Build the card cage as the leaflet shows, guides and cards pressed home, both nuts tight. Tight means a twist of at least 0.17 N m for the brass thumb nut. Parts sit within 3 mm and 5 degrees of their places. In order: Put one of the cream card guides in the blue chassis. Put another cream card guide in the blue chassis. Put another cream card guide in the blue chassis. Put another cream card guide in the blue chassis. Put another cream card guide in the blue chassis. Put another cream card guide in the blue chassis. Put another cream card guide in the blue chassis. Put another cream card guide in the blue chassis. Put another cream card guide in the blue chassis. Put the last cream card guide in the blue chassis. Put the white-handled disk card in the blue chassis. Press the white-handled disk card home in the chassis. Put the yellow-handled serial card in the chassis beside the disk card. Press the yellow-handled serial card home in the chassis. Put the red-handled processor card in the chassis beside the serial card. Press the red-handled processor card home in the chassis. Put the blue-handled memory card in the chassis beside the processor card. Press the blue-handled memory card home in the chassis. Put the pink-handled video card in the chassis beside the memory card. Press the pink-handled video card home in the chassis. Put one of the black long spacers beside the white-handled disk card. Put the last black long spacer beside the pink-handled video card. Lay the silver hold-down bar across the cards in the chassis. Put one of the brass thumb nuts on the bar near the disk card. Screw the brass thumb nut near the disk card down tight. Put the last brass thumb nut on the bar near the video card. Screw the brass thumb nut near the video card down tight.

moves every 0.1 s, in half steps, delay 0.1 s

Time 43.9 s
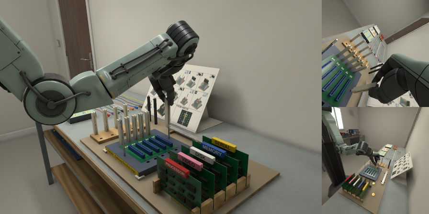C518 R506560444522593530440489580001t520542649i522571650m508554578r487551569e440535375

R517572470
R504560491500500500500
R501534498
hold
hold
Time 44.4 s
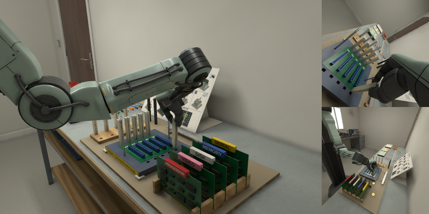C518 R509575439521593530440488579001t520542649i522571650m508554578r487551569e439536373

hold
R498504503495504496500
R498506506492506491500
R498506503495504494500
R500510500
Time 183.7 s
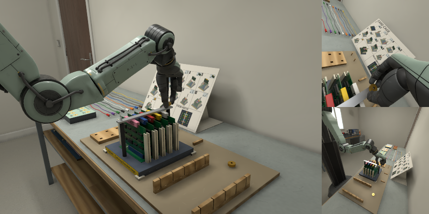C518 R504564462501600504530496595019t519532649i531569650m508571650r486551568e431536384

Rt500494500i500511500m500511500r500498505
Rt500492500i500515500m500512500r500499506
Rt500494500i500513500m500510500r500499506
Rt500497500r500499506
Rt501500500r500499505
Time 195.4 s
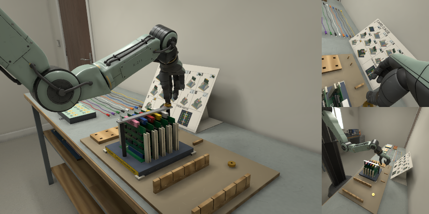C518 R508564472501600504530496595035t521533648i530587650m508587650r486548579e437532390

R509502474t496494501
R499502472t497492501
R489500474t499490502
R479502482t501488502
R471504488t503489501
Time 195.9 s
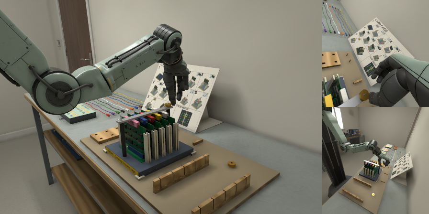C518 R510564467502600504530495595037t515531648i530587650m508587650r486548579e436533387

R474504495t505492501
R484502501t506497501
Rt504501500
Rt501504500
Rt501506500
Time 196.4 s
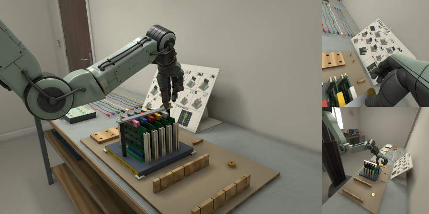C518 R505565465502600504530496595048t519520649i530587650m508587650r486548579e433535386

Rt501507500
R498498503t500507499
R492500511t500507499
R484500518
R486500525t502509499
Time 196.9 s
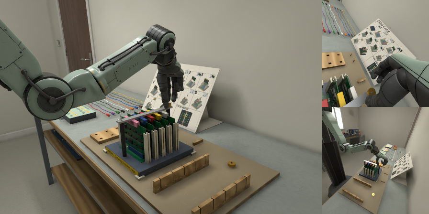C518 R504565466501600504530496595047t518521649i530587650m508587650r486548579e432536386

R496500529t502510499
R507500530t501512498
R518500526t499512498
R525500516t497510498
R529500504t495506499
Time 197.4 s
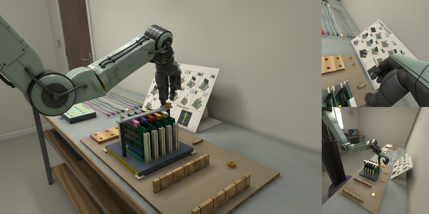C518 R504565473501600504530496595037t523530648i530587650m508587650r486548579e435533390

R526500492t497499500
R520498487t499494501
R510500490t500492502
Rt500491502
Rt500491501
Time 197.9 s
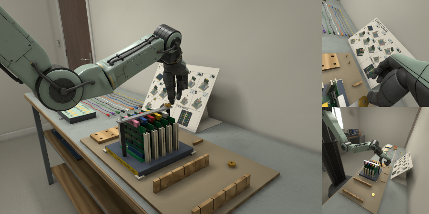C518 R510565471502600504530495595037t519531648i530587650m508587650r486548579e437531390

Rt500491501
R500500497t500497501i500497500m500498500
R503492500t500502501i500494500m500495500
R506482499499502502500i500494500
R497480488499514502500t501504500i500495500m501495500
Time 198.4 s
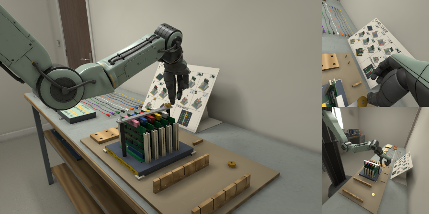C518 R510563471501600504530496595034t519530649i530583650m508584650r486548579e438531390

R482484471500524503500t501505499i500497499m500498499
R472490461502530504500t501513497i500493498m500494498r500500497
R470494460502532501500t500499500i500499500m500499500r500500501
R476512469499524502500t499496501i500501501r500500501
R484526481499516502500
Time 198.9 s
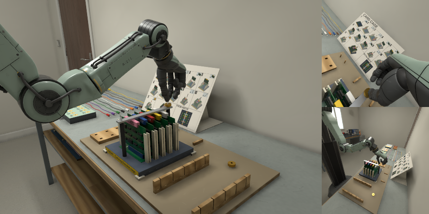C518 R504561462500600505554496584024t520535648i530578650m508579649r486548579e428538384

R494528491499508502500
R500520497
R500510500
R500506500500500500500
R500506500
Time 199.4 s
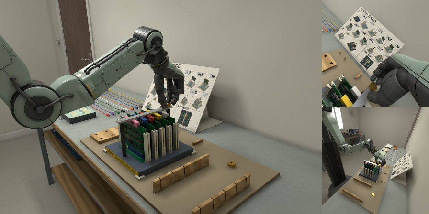C518 R504565461500600505557496582027t519533649i530579650m508579650r486548580e426539383

Rt501500500
Rt500503500i500497500m500499500
Rt500506500i500494500m500496500
Ri500494500
Rt500506499i500498499m500495500
Rt500501499i500497499m500500501
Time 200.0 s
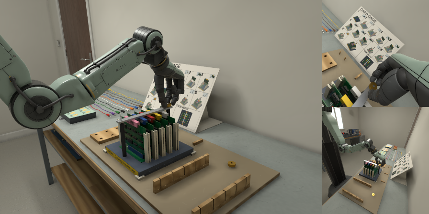C518 R504565461500600505557496582019t519537649i531575651m508576650r486548580e426539383

Rt501514496i499491497m500495498r500500498
Rt503527490i498485495m499489494r500500496
Rt505539483i497479492m499482491
R500504500500504500500t506539482i496478491m499482491r500500496
R500502500500528500500r500500497
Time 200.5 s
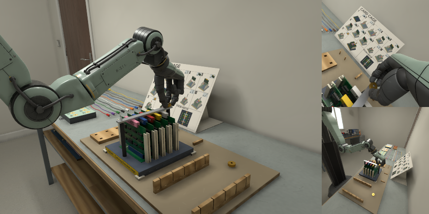C518 R504565461500600504558497582013t519541648i532573650m508574649r486548576e426539383

R499502502500556500500t506535484i496479492m499484493r500500497
R500500503501568498500t507533486i496481493m499486494r500501497
R502500501501568498500t508530488i496484494m500487494r500501497
R502502501498568499500t509526490i496487495m500489495r500501497
R502502501498568499500t509521493i497488496m500491497r500501497
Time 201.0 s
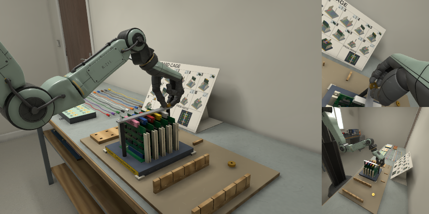C518 R503565461502600504594496534012t515542647i531571650m508574649r486550570e420540386

R501500498500568500500t510519494i497489496m500492497
R501502498500570500500t510517495i497490497r500501498
R503502500497570500500t508515495i497491497m500493497r500502499
R501500498497570500500t507516495
R501500498499568502500t507519494i498489496m500493497
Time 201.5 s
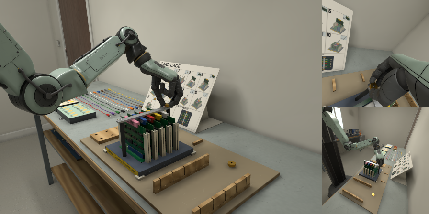C518 R503565462505600502595496469013t518540648i531572650m508574649r486552568e422534399

R501500498499568502500t507522492i498488495m500491496
R501500498500570500500t508523492i497487495
R500500497500566500500i497488496m499490496
R500500497499540502500t510525491
Rm499489495
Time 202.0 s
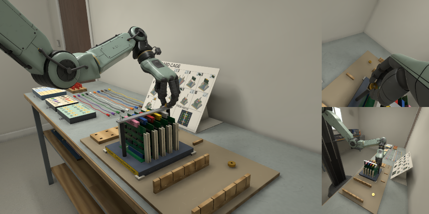C518 R504565462506600499564496423013t517541648i531571650m507574649r486552568e429523413

hold
Rt510524492m500490496
R498500496t508518494i497491497m500493497
R498498496499496502500t503506498i499497499m500498499
R498498496499492502500t500499500i500501500m499500500
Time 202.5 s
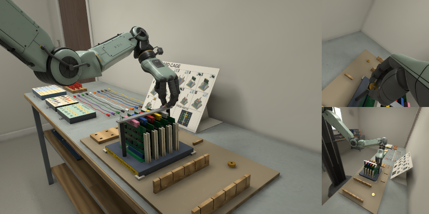C518 R504565462505600499565496424014t517540648i532571650m508574649r486552568e430523413

R498498496502490501500m500501500
R498496496502490501500i500501500
R498498499502490501500t500500499i500501500m500502500
R498500499500484500500t500498499i500502499m500503500
R500500500500460500500t500497499i500503499m500503500
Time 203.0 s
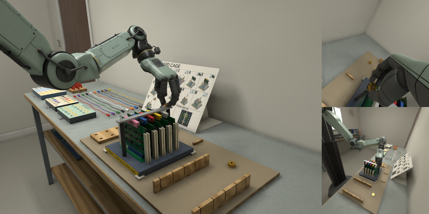C518 R504565462505600500571496429018t517537648i532574650m507576649r486552568e428525411

R498500499500438500500t500497500i499503499
R498498496500428500500t501498501i499504501r500498504
R500500497500424500500t502499501i499503501m500500501r500499506
R501500498502424501500t502499501m501501501r500499506
R501500498502426501500r500499506
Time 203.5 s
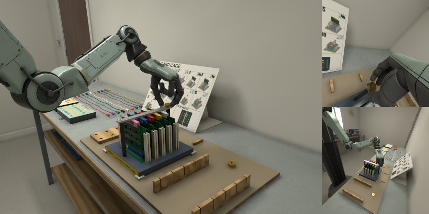C518 R503565461503600502600497491026t518534648i531579650m508578650r486551573e421537394

R501500498501428498500t501499500r500498505
R501500498503428500500t501500500r500498505
R501500498502430501500
R503500500502430501500
R503500500502432501500
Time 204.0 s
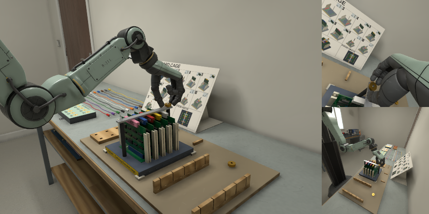C518 R503565461501600504583497556026t519533648i531579650m508579650r486548580e421540384

R503500500502432501500
R503502500503448500500
R503504500503476500500
hold
hold
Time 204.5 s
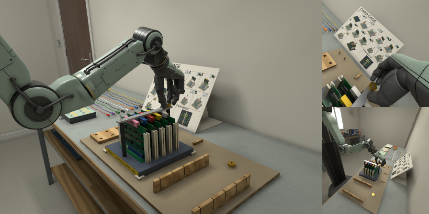C518 R504565461500600505557496582026t519533648i531579650m508579650r486548580e426539382

hold
R500504500t500501500i500498500m500498500
Rt500504500i500495500m500495500
Ri500494500
Rt500504500i500495500m500495500
Rt500504500i500500499m499500500
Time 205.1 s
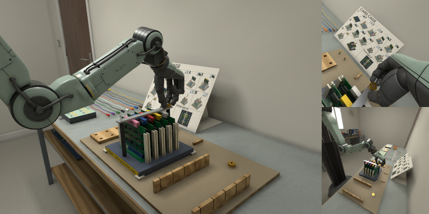C518 R504565461500600505557496582021t519536648i531576650m508575650r486548580e426539382

Rt500504500m500501499
Rt501509498i499493498m500495498r500500499
Rt503523492i498485496m500487495r500500497
Rt505536483i496478492m499480491r500500496
Rt505538482i496478492m499481491
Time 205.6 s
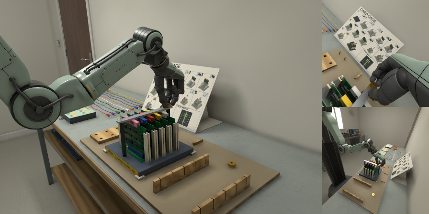C518 R504565461500600505557496582014t520540648i531573650m508573649r486548579e426539382

R500502500500504500500t504534485i496480493m499483493r500500497
R499502502500528500500t504532486i497481493m498484493r500500497
R497502500500556500500t503527489i496483494m498486494r500500497
R497502500500566500500t504521492i497487495m499489495r500501497
R499502502500568500500t506514496i497491497m500491497r500501497
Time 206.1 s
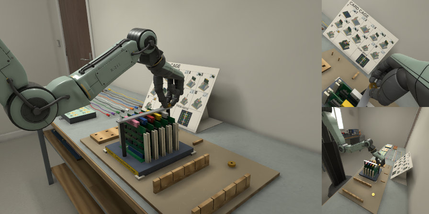C518 R503565461501600505573496568011t517541647i532571650m507572649r487548573e423540383

R500502500499570502500t508509498i498494498m500493497r500501497
R501502498497570500500t511508499i498496499r500501497
R500504497498570499500t512507499m500493497
R498502503498570499500t512509498i498492498r500501498
R498502506498570499500m500498500r500502499
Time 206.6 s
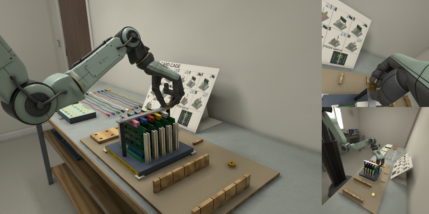C518 R504565461504600504600496502014t516539648i532573651m508571649r486550568e420538393

R500502503499570502500t506512497i497490497m500496499
R499502502499570502500t506514496m500494498
R499500502500566500500
R499500502500542500500i498491497
R500500500497516500500t504513496
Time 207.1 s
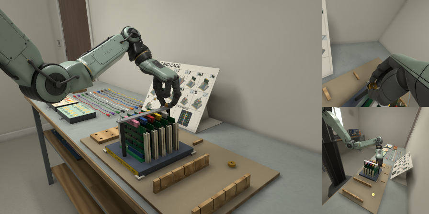C518 R504565462505600501582496443014t520539648i531572650m508573650r486552568e425529406

hold
Rt504515496m499492497
Rt503512497i499493498m499494498
R498498499502496501500t501505499i499498499m500498499
R498496499502492501500t500499500i500501500m501501500
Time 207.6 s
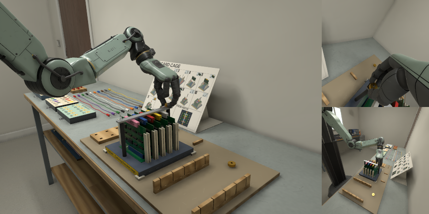C518 R504565462505600500580496441014t520539648i531571650m508572650r486552568e426528407

R498496499500490500500
R498496499500488500500t500499500m500501500
R498496499500488500500t500499500i499500500
R500498500500486500500t500497500i499502500m500503500
R500498500500464500500t500495499i499506499m500505499r500499503
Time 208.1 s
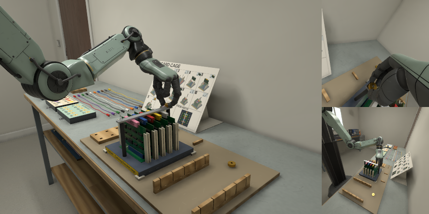C518 R503565462505600501586496450019t520537649i531574651m508575650r486552568e424531404

R500498497500438500500t500496500i500506499r500498506
R501500496500426500500t499498501i500504500r500499506
R501500496502424501500i500501500r500499506
R500500497503426500500t500501500i500499500r500499506
R501500498503430500500m500500501r500498505
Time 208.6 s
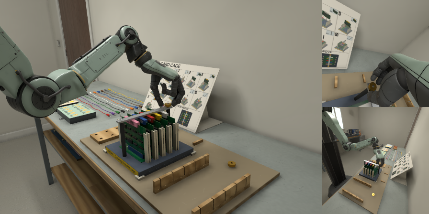C518 R503565461503600503600497508028t519532649i531580650m508580649r487550575e420539390

R503500500500432500500
R503500500500432500500
R501500498503432500500
R501500498502434501500
R501500498502440501500
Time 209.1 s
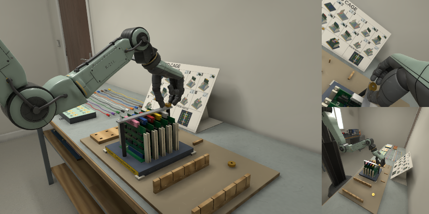C518 R503565461501600504574496568027t520533649i531579650m508580650r487548579e423540383

R503502500502464501500
R502506501
hold
hold
hold
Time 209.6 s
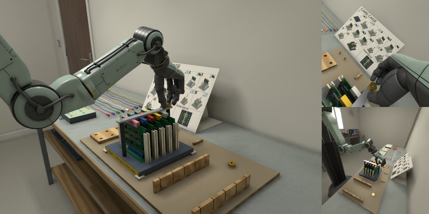C518 R504565461500600504557496582027t520533648i531579650m508580650r487548579e426539383

Rm500499499
Rt500503500i500497500m500495499
Rt500504500i500496500m500495500
Rt500504500i500495500m500496500
Rt500504500i500495500m500499500
Rt500504500m500501500
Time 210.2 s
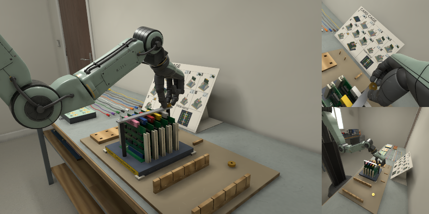C518 R504565461500600504557496582019t520536649i531575650m508575650r487548579e426539383

Rt500505499i499498499m500497499
Rt502519494i498491497m499490496r500500497
Rt504532487i497484494m499483493r500500496
R500502500500510500500t504534485i497482493m499483492
R501500498500526500500t504534485i497481493r500500497
R501500498500536500500t504532486i497482493r500500497
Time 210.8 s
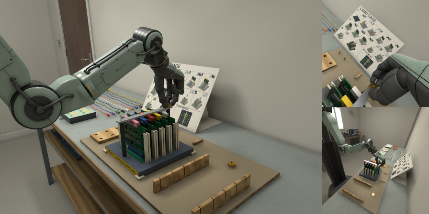C518 R504565461500600504562497579012t519541648i530573650m508573649r487548576e425540383

R501500498501540498500t505530487m500485493r500500497
R501500498501540498500t506528489i497485494m500485494r500501497
R502500497500540500500t508525491i498487496m500486495r500501497
R502500497500540500500t509522492i498489496m499487495r500501497
R504502495498540499500t510519494i498491497m499488495r500501497
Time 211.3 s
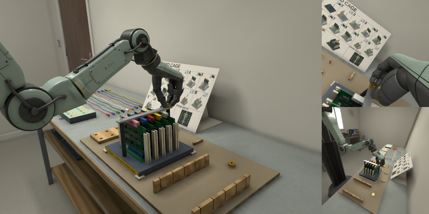C518 R503565461501600505586496551012t514541647i532571649m509575650r486549571e420541384

R502502494497540500500t511515496i497493498m499489496
R502502494499542502500t513512497i497494498m499490496r500501498
R500500497500530500500t511511497i498493498m499493497r500502499
R499500502t510510497m500499499
R499500502498504499500
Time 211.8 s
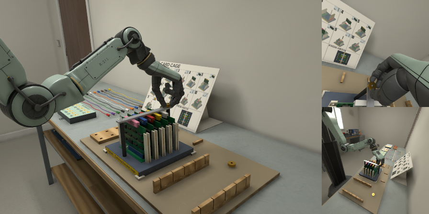C518 R504565460503600504597496522012t516541647i532575650m508569648r486552567e419540387

R499500502500502500500t510512497i497488496
Rt510514496i497487496m500497499
R500500503500498500500t505507498i498494498m500498499
R499498504500494500500t500499500i500501500m499500500
R498496506500490500500m500501500
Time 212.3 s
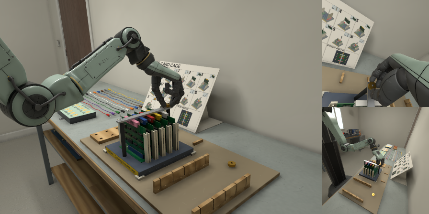C518 R504565460503600504597496522012t516541647i532575650m508569648r486552567e419540388

R499496504500490500500t501499500i500501500m500501500
R500496503500490500500t501499500i500501500m501502500
R500498503500490500500t501499500i500502500m500502500
R499498502500478500500t501496500i500504500m500505500
R499498502500460500500t501496500m500505500
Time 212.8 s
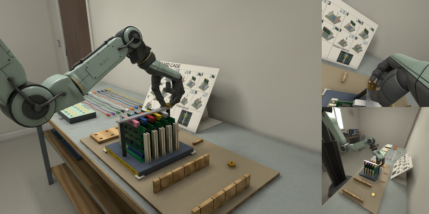C518 R504565461503600504594496533018t515538648i532578651m508572648r486552567e420540386

R500500500502448501500t501497500m501505500
R501502498502446501500t501500500i500501500r500499501
R502500497500446500500t502500501m500501501r500498506
R501500498500446500500t502499501i499499500m500501502r500497508
R503502500502460501500m500501501r500497508
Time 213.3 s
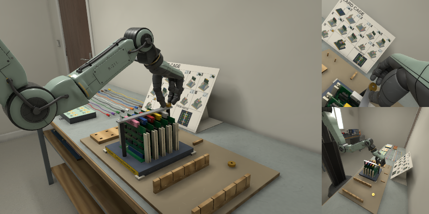C518 R504564461501600504571496570025t517535648i532581651m509578648r487551569e423540383

R503506500t502499500i499499499r500499506
Rr500500504
R498502499500500500500
hold
hold
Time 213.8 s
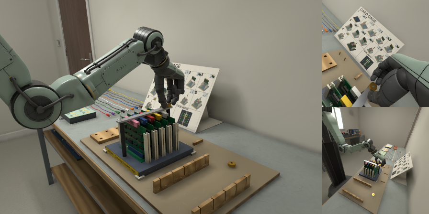C518 R504565461500600505557496582026t519534648i531579650m509579649r487549579e426539382

R500502500t501500500i500499500m500499500r500500501
Rt500503500i500496500m500496500
hold
Ri500496500m500496500
Rt500503500i500496500m500501500
Rt500503500i500496500m500501500
